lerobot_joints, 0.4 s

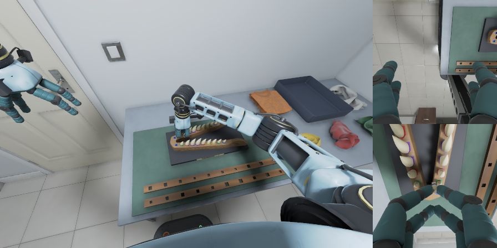R joints 56 22 -65 84 -119 93 54, 493 -68 162, -2 7 -100, -100 0 2, 3, tips 19 -9 131, 19 10 131, -19 5 130, -19 -6 130. L joints 107 60 -86 97 -79 107 -51, 469 302 430, 0 0 -100, 0 -100 0, 112, tips 19 66 131, 19 -66 131, -19 -66 131, -19 66 131. Torso joints 779. Base. Head -12 52. Camera 128 -15 712, 60 -13 -79, -21 -98 0
{"right_j1.pos": 55.7, "right_j2.pos": 21.8, "right_j3.pos": -65.1, "right_j4.pos": 84.0, "right_j5.pos": -119.4, "right_j6.pos": 93.3, "right_j7.pos": 53.8, "right_grip.pos": 2, "right_thumb_x.pos": 18.6, "right_thumb_y.pos": -9.4, "right_thumb_z.pos": 130.7, "right_index_x.pos": 18.6, "right_index_y.pos": 9.6, "right_index_z.pos": 131.4, "right_middle_x.pos": -18.6, "right_middle_y.pos": 4.6, "right_middle_z.pos": 130.2, "right_ring_x.pos": -18.6, "right_ring_y.pos": -6.3, "right_ring_z.pos": 130.2, "left_j1.pos": 106.8, "left_j2.pos": 60.2, "left_j3.pos": -85.8, "left_j4.pos": 97.1, "left_j5.pos": -79.2, "left_j6.pos": 107.5, "left_j7.pos": -51.1, "left_grip.pos": 100, "left_thumb_x.pos": 18.6, "left_thumb_y.pos": 66.1, "left_thumb_z.pos": 131.0, "left_index_x.pos": 18.6, "left_index_y.pos": -66.1, "left_index_z.pos": 131.0, "left_middle_x.pos": -18.6, "left_middle_y.pos": -66.1, "left_middle_z.pos": 131.0, "left_ring_x.pos": -18.6, "left_ring_y.pos": 66.1, "left_ring_z.pos": 131.0, "t1.pos": 778.7, "forward.pos": 0.0, "left.pos": 0.0, "turn_left.pos": 0.0, "pan.pos": -12.0, "tilt.pos": 52.0}

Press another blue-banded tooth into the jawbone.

{"right_j1.pos": 57.6, "right_j2.pos": 7.8, "right_j3.pos": -68.4, "right_j4.pos": 61.5, "right_j5.pos": -122.7, "right_j6.pos": 84.8, "right_j7.pos": 47.5, "right_grip.pos": 0, "right_thumb_x.pos": 18.6, "right_thumb_y.pos": 1.1, "right_thumb_z.pos": 126.1, "right_index_x.pos": 18.6, "right_index_y.pos": -8.7, "right_index_z.pos": 122.5, "right_middle_x.pos": -18.6, "right_middle_y.pos": -9.5, "right_middle_z.pos": 122.4, "right_ring_x.pos": -18.6, "right_ring_y.pos": 7.8, "right_ring_z.pos": 122.9, "left_j1.pos": 106.8, "left_j2.pos": 60.2, "left_j3.pos": -85.7, "left_j4.pos": 97.3, "left_j5.pos": -79.1, "left_j6.pos": 107.5, "left_j7.pos": -50.9, "left_grip.pos": 100, "left_thumb_x.pos": 18.6, "left_thumb_y.pos": 66.1, "left_thumb_z.pos": 131.0, "left_index_x.pos": 18.6, "left_index_y.pos": -66.1, "left_index_z.pos": 131.0, "left_middle_x.pos": -18.6, "left_middle_y.pos": -66.1, "left_middle_z.pos": 131.0, "left_ring_x.pos": -18.6, "left_ring_y.pos": 66.1, "left_ring_z.pos": 131.0, "t1.pos": 778.8, "forward.pos": 0.0, "left.pos": -0.1, "turn_left.pos": 0.0, "pan.pos": -12.0, "tilt.pos": 52.0}
